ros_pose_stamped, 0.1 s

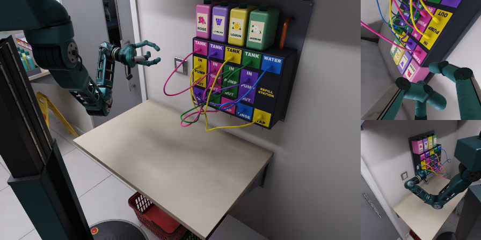R 400 241 1336, 98 -20 0, 20 98 1, 37, tips 0 29 106, 22 13 152, -22 13 153. Base. Camera 338 -815 1713, 12 82 -56, 99 -16 -2
pose: {position: {x: 0.4000, y: 0.2408, z: 1.3358}, orientation: {x: 0.074, y: 0.703, z: -0.069, w: 0.704}}
gripper: {position: 0.0368}
thumb: {thumb_x: 0.0000, thumb_y: 0.0293, thumb_z: 0.1064}
index: {index_x: 0.0219, index_y: 0.0126, index_z: 0.1524}
middle: {middle_x: -0.0221, middle_y: 0.0128, middle_z: 0.1526}
base: {forward: 0.0000, left: 0.0000, turn_left: 0.000}

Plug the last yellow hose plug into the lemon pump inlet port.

finished: true
